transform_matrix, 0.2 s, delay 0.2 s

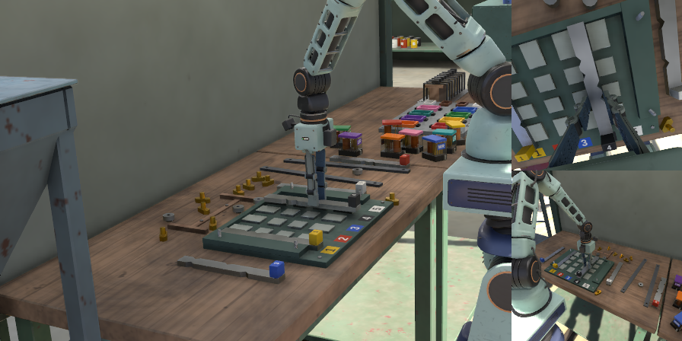R 450 22 939, 0 0 -100, 0 -100 0, 29. Base. Camera -335 1634 1539, 49 -83 -28, -87 -49 -6
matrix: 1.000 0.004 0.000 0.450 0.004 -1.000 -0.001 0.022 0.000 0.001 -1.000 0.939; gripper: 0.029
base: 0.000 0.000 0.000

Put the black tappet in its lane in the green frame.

matrix: 1.000 0.003 0.000 0.451 0.003 -1.000 0.000 0.022 0.000 0.000 -1.000 0.927; gripper: 0.000
